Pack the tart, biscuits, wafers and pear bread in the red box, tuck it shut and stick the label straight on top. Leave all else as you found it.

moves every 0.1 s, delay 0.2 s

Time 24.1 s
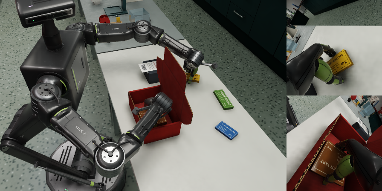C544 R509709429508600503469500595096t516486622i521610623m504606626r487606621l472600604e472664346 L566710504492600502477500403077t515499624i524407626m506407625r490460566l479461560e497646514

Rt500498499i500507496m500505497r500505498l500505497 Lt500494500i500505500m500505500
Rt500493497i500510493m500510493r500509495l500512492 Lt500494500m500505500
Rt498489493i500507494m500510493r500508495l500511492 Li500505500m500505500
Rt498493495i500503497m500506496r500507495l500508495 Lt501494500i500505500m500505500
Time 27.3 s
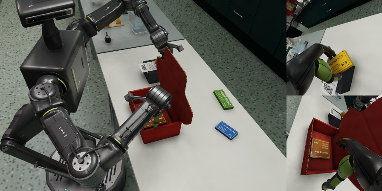C544 R514679406506600501519498598096t515476616i521618617m504618618r487619614l471615595e459649332 L524681501494600504451500413050t514487624i523422625m506422625r490458556l478458551e481617542

R506496470500519501500 L447492494499510502500e482480508
R506496470500518501500 L448492489500511502500e488484502
R506496471500518501500 L451492481500513501500e494483492
R507496471500519501500 L464494469500515501500e499475474
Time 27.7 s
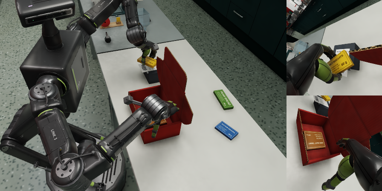C544 R517677393504600500546498589096t515476616i521618617m504618618r487619614l471615595e450648326 L501678499494600505438500421050t514487624i523422625m506422625r490458556l478458551e473610548

R507496471500519501500 L482497457500515501500e508476459
R507496469500519501500 L498499449499514501500e515486452
R507496470500518501500 L510501448499512501500
R506496471500518501500 L517503450499511501500
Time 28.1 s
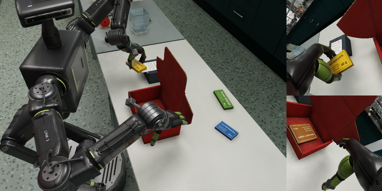C544 R520676380503600500569498573096t515476616i521618617m504618618r487619614l471615595e443647323 L489677485495600507423501436050t514487624i523422625m506422625r490458556l478458551e473601538

R506495472500519500500 L519503452499510500500
R506495472500519500500 L519503452499510500500
R506495472500518501500 L519502452500510500500e514512462
R505495475500516501500 L520502452500510500500
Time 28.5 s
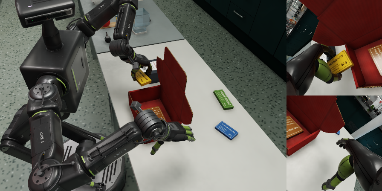C544 R523675367502600500586499550096t515476616i521618617m504618618r487619614l471615595e438646321 L496678463495600508414500449050t514487624i523422625m506422625r490458556l478458551e481601519

R504496481500512501500 L520502452499510499500
R502497488499508500500 L519508455499510499500
L516518460499509499500e510524468
L512529471499506499500e516538477
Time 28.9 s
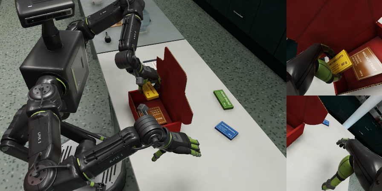C544 R525673356500600501595500531096t515476616i521618617m504618618r487619614l471615595e436646320 L505679441496600509407500463050t514487624i523422625m506422625r490458556l478458551e486606502

L505538487499503500500t502477497i500510499r500499499e520551490
L501539498e518552498
L499533502e512543500
L498524502e507532500
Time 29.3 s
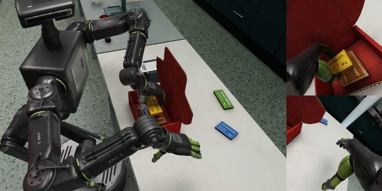C544 R525673356500600500596500529096t515476616i521618617m504618618r487619614l471615595e435646320 L509693431496600509405499470050t514487624i524422625m506422625r490458556l478458551e492621493

L498518501500500499500e504523499
L499511501e502514499
hold
hold
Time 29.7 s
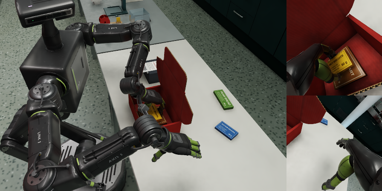C544 R525673356500600500596500529096t515476616i521618617m504618618r487619614l471615595e435646320 L509703431497600509405500470050t514487625i524422625m506422625r490457556l478458551e496635494

hold
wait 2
Lt502483498i499508499m499509498
Lt501494500i500503500m500503500
Lt500501500i500499500m500499500
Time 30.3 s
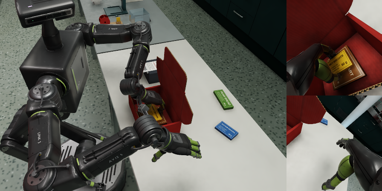C544 R525673356500600500596500529096t515476616i521618617m504618618r487619614l471615595e435646320 L509704431497600508405500470050t514487625i524422625m506422625r490457556l478458551e496637494

Lt499503500i500497500m500497500
Lt500504500i500495500m500495500
Lt500510500i500488500m500488500r500501504l501502503
Lt500507500i500490500m500490500r500501503l500501503
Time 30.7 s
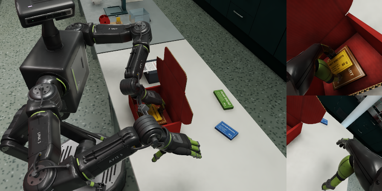C544 R525673356500600500596500529096t515476616i521618617m504618618r487619614l471615595e435646320 L509704431497600508405500470055t515490625i524420626m506420625r490457556l478458551e496637494

Li500494500r500502506l501502505
L499497500m500499500r500501504l500501503
L499486500
L499471501t500499500r500500502l500500502
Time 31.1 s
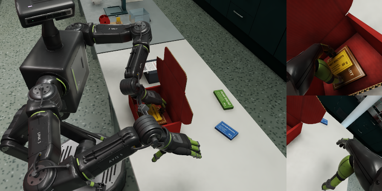C544 R525673356500600500596500529096t515476616i521618617m504618618r487619614l471615595e435646320 L509704431497600508405500470073t515497625i524409626m506410625r490459561l478460555e496637494

L499458503r500500502
L497451507r500500502e493465508
L490458520r500500502l501500502e491460518
L482470534r500500502e490463530
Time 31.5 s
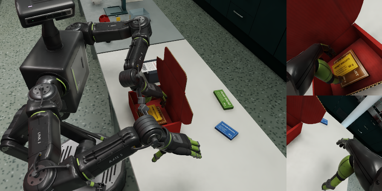C544 R525673356500600500596500529096t515476616i521618617m504618618r487619614l471615595e435646320 L509690431498600508405500470072t515497625i524409626m506410625r490459564l478460558e495631495

L478482545e490471538
L476490549e489478541
L476494549500500501500e485478540
L477495549500500501500e483481542
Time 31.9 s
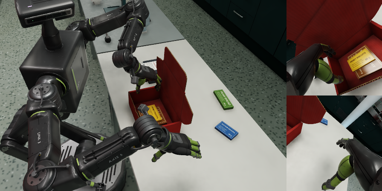C544 R525673356500600500596500529096t515476616i521618617m504618618r487619614l471615595e435646320 L501679447498600508405501470072t515497625i524409626m506410625r490459566l479460559e491616507

L479494550500501501500l500501500
L484495552500503501500
L495495553499506501500
L507495554499510501500
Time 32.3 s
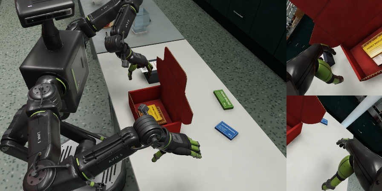C544 R525673356500600500596500529096t515476616i521618617m504618618r487619614l471615595e435646320 L492677468498600508404500471072t515497625i524409626m506410625r490460566l479461559e484609527

L519496549499513500500
L528497544499515500500
L536498539499517501500
L540498536498518501500
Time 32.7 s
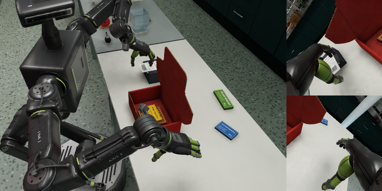C544 R525673356500600500596500529096t515476616i521618617m504618618r487619614l471615595e435646320 L498675489499600506401499488072t515497625i524409626m506410625r490460566l479461559e470617557

L542498535498518500500
L542498535498518499500
L541498534498518499500
L540498532498518500500
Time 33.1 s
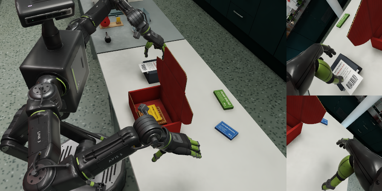C544 R525673356500600500596500529096t515476616i521618617m504618618r487619614l471615595e435646320 L515674504499600503401498514072t515497625i524409626m506410625r490460566l479461559e455630573

L532498526498514499500
L523499518498510499500
L511499509
L503498503500502499500
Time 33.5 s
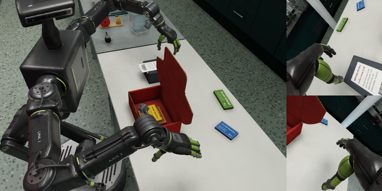C544 R525673356500600500596500529096t515476616i521618617m504618618r487619614l471615595e435646320 L531673516500600500407500536072t515497625i524409626m506410625r490460566l479461559e452635576

hold
hold
hold
hold
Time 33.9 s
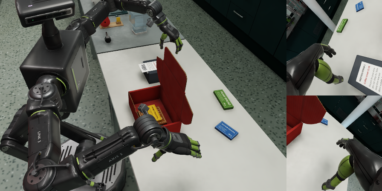C544 R525673356500600500596500529096t515476616i521618617m504618618r487619614l471615595e435646320 L533673518500600500408500539072t515497625i524409626m506410625r490460566l479461559e452635576

B503498502
B511491509
B523482518
B535475527
R505504496501500501500 B543469533
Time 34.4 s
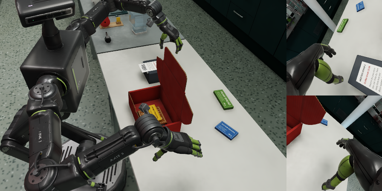C544 R527672356501600499595499530096t515476616i521618617m504618618r487619614l471615595e439646318 L534673518501600499408501538072t515497625i524409626m506410625r490460566l479461559e453635574

B547466535
R500499500 B547466536
B543469533
B535475527
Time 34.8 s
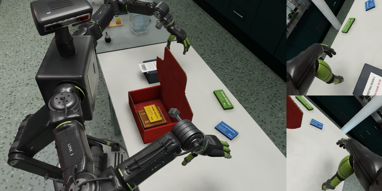C544 R553674354500600500592500539096t515476616i521618617m504618618r487619614l471615595e467646309 L545673516500600500405500530072t515497625i524409626m506410625r490460566l479461559e458635565

B524482519
B512491510
hold
hold
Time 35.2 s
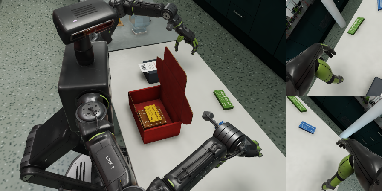C544 R577674355500600500588500547096t515476616i521618617m504618618r487619614l471615595e494646303 L555673515500600500402500522072t515497625i524409626m506410625r490460566l479461559e463636557

hold
hold
hold
hold
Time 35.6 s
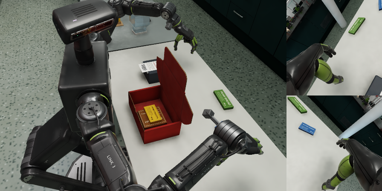C544 R576672356501600500588499547096t515476616i521618617m504618618r487619614l471615595e495646303 L553673516501600500402501521072t515497625i524409626m506410625r490460566l479461559e463635557

hold
hold
R502501512500499500500 L507501491500498500500
R507504525499498499500 L517503480501496500500
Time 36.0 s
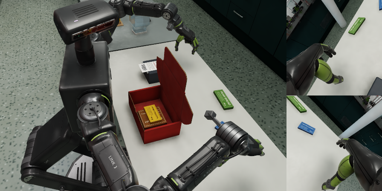C544 R577673355500600500588500547096t515476616i521618617m504618618r487619614l471615595e495646303 L554673515500600500402500521072t515497625i524409626m506410625r490460566l479461559e464635557

R511507537498496499500 L527505470502495500500
R512507544498496499500 L532506465502493499500
R513507548499496499500 L533506462502492499500e544488475
R512507547499495499500 L532506462502492499500e543488471
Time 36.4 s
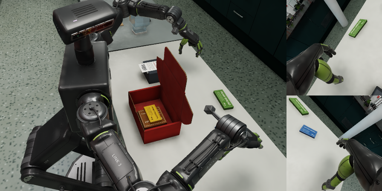C544 R580675365501600499587500550096t515476616i521618617m504618618r487619614l471615595e502646306 L561675508500600501401500516072t515497625i524409626m506410625r490460566l479461559e473633554

R512507547499495498500 L532504461502493499500
R512508548499496498500 L532505461502493499500
R512509548498496498500e527500531 L532505461501493499500
R512511547498495498500e525500534 L532507461501493499500
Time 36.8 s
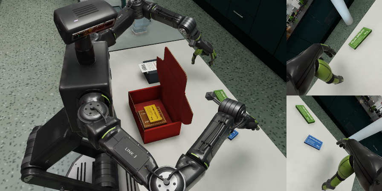C544 R586679385502600497583500556096t515476616i521618617m504618618r487619614l471615595e515647318 L575678491499600504400499505072t515497625i524409626m506410625r490460566l479461559e492629541

R511516542499495498500e522505533 L532507462502492499500
R509523537499495499500e517509529 L531509463502492499500
R505524525499496499500 L529515465502492499500
R502520511499497498500 L525522470502492499500
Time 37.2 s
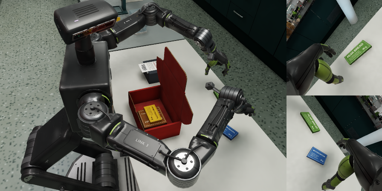C544 R592684405504600495579500561096t515476616i521618617m504618618r487619614l471615595e526648332 L590681475499600505400499494072t515497625i524409626m506410625r490460566l479461559e508629522

R499512504 L516524479502493499500
L507521491502495499500e508510479
R498498501 L501512499
hold
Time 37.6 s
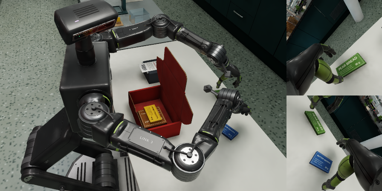C544 R594694412506600493576500565096t515476616i521618617m504618618r487619614l471615595e529652337 L601690461498600508402499482072t515497625i524409626m506410625r490460566l479461559e518634503

L499499501
hold
hold
Rt500501501i500498501m500499500r500498501
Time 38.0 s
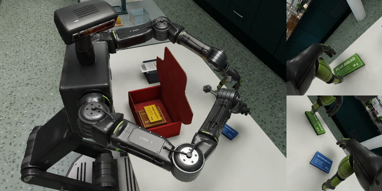C544 R593693412506600493576500565096t515476616i521618617m504618618r487619614l471615595e529652337 L602693461498600509402500480072t515497625i524409626m506410625r490460566l479461559e519635501

Rt500505503i501494504m501496502r499482503l501492505
Rt501508505i502491506m502492505r501439492l503462512
Rt502510506i502490506m502490506r502427464l506433494
Rr502450453l506437462
Rt499505502r502482463l505466457
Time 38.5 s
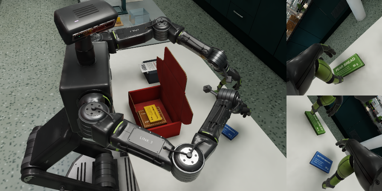C544 R594693412506600493576500565096t515480619i522613621m505614621r487591617l473600603e529652337 L602693461498600509402500480072t515497625i524409626m506410625r490460566l479461559e519635501

Rr501497484l501494472
Rm500499501r501499495l501500493
R499501501t499510501i500495501m500492500r500500497l500501496 L499501501
R500511501i500488501m500487500 L498511500
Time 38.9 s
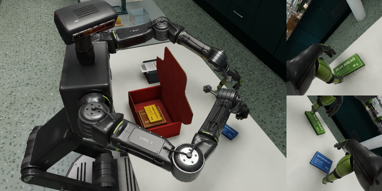C544 R594693412506600493576500565096t516488623i523606624m506607625r490540569l479538563e529652337 L602693461498600509402500480072t515497625i524409626m506410625r490460566l479461559e519635501

R500522500t500508501i500489501m500488500 L497522500500499500500
R500530500t500505500i500496499m500494500 L496530499
R500531500t500504501i500501500 L497530499
R499525501t500511500i500497500m500496500r500500499l501500499 L498526500
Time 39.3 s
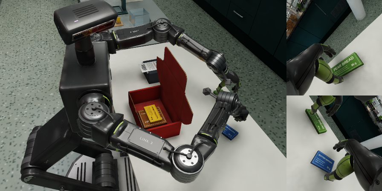C544 R594699412506600493576500565082t515498624i523594626m506595625r490540566l478539560e529654337 L601698461498600509402500480072t515497625i524409626m506410625r490460566l479461559e519638501

R499516501t500501500i500498500m501500500r500500501l501500500 L499517501
R499508501r500500501 L498508501
Rt500495500m500502500
hold
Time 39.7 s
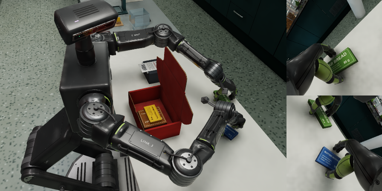C544 R594710412506600493576500565071t515506625i523592625m506591625r490540565l479540559e528660337 L601709460498600509402500479072t515497625i524410626m506410625r490460566l479461559e520644500

L499502501i500501500
Rt500504500i500495500m500495500 Lt500497500i500504500m500505500
Li500504500
Rt500504500i500494500m500495500 Li500505500m500505500
Rt500504500i500495500m500495500 Lt501497500i500505500m500505500
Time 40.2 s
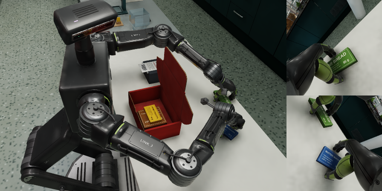C544 R594711412506600493576500565076t515501625i523591625m506592625r490540566l479539560e528660338 L601710460499600509402501479071t515496625i524410625m506411625r490460566l479461559e520644501

Rt500504500i500495500m500495500 Li500505500m500505500
Rt500504500i500495500m500495500 Lt501496500i500506500m500505500
Rt500504500i501495500m500495500 Li500501500m500505500
Rt500504500i501495500m500495500 Lt500496500m500505500
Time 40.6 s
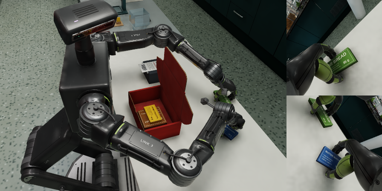C544 R594711412506600493576500565063t515507625i523584625m506585625r490540566l479539560e528660338 L601710460499600509402501479065t515494625i524411625m506418626r490460566l479461559e520644501

Rt500504500i500495500m500495500 Lt500496500m500505500
Rt500504500i500495500m500495500 Lt500496500m500506500
Rt500500499i499500500m501500500 Lt500496500m500506500
Rt500508499i499497499m500498499r500500499l500500499 Lt500495500m500506500
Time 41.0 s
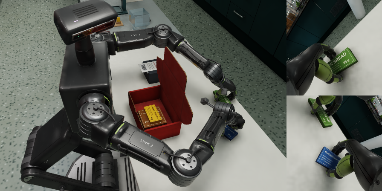C544 R594711412506600493576500565054t515511625i524579625m506579625r490540566l479539560e528660338 L601710460499600509402501479059t515492625i524412625m506424626r490460566l479461559e520644501

Rt501517498i499493499m500494498r500500497l500500497 Lm500501500
Rt501523497i499489499m499490498 Lt501493500i500505501m500504499r500500499
Rr500500497l501500497 Lt501484498i499510500m500508497r500500497l501499498
Rt501522497i499487499m500488498r500500497l501500498 Lt502478497i499513500m500511496
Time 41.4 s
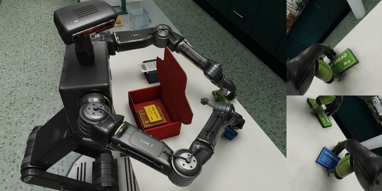C544 R594711412506600493576500565051t515512624i523578625m506578625r490540565l479540559e528660338 L601710460499600509402501479056t514490625i524412625m506428626r490460566l479461559e520644501

R499497500r500500497l501500498 L498500501m499512495r500500497l501499497
R499486500i500488498r500500497l500500498 L497489501t500478496i500510499m499518494r500500497e500491499
R499472501 L497474501t499479496m499521493l500500498
R498457500t502523496r500501497l500500498 L498457501i500506499m500520494r500500497l500500498
